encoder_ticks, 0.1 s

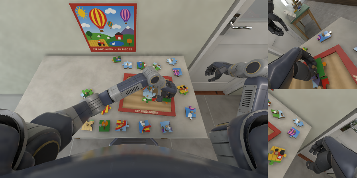R joints 86 42 -59 101 49 -83 -11, 442 -434 135, 0 0 -100, 100 0 0, 27, tips 15 26 124, 21 68 126, 4 68 125, -12 69 122, -28 70 109. L joints -12 39 -54 77 47 -64 -24, 362 -202 40, -2 -4 -100, -6 100 -4, 5, tips 15 -37 124, 24 -58 125, 6 -57 125, -9 -41 61, -21 -40 55. Torso joints 593. Base. Head 0 62. Camera 97 -2 635, 47 0 -88, 0 -100 0
3029,2529,1381,3200,2602,1104,1922,27,15,26,124,21,68,126,4,68,125,-12,69,122,-28,70,109,1916,2489,1433,2922,2586,1315,1777,5,15,-37,124,24,-58,125,6,-57,125,-9,-41,61,-21,-40,55,593,0,0,2048,2048,2753

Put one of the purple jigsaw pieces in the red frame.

3029,2529,1381,3199,2602,1105,1922,27,15,26,124,21,68,125,4,68,125,-12,68,122,-28,71,109,1915,2483,1432,2914,2584,1324,1769,0,15,-40,123,23,-57,125,6,-55,124,-10,-41,62,-21,-40,55,593,0,0,2048,2049,2753
